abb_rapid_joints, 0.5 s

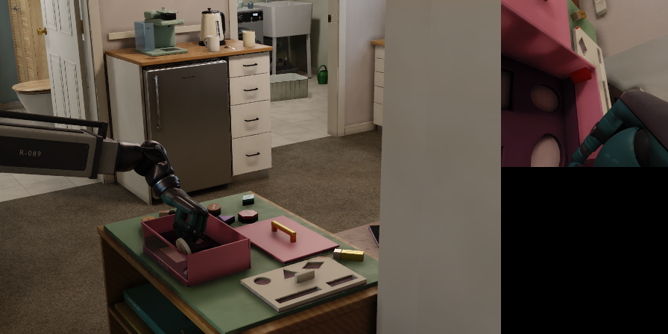R joints 6 74 27 -46 -70 56, 544 -183 883, -33 -25 -91, 57 -82 2, 0, tips 16 38 122, 19 49 119, 7 33 77, -8 30 70, -17 31 62. Torso joints 704. Base. Camera -358 -1411 1554, 63 71 -30, 74 -67 -3
MoveAbsJ [5.9,74.3,27.4,-46.3,-70.0,56.2], vmax, fine, tool0;
g_MoveTo 0.0;
Set_thumb [15.8,37.6,121.7];
Set_index [18.6,48.6,118.9];
Set_middle [6.6,33.3,77.3];
Set_ring [-8.0,29.8,69.7];
Set_little [-17.3,30.8,62.2];
Set_torso [703.7];
Set_base [0.0,0.0,0.0];

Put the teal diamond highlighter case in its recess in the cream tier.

MoveAbsJ [5.5,71.7,33.4,-46.9,-68.5,58.4], vmax, fine, tool0;
g_MoveTo 0.1;
Set_thumb [15.5,42.0,120.4];
Set_index [19.2,44.5,117.2];
Set_middle [6.6,33.3,77.7];
Set_ring [-9.0,29.8,69.7];
Set_little [-16.4,31.1,63.2];
Set_base [-0.1,-0.1,0.0];
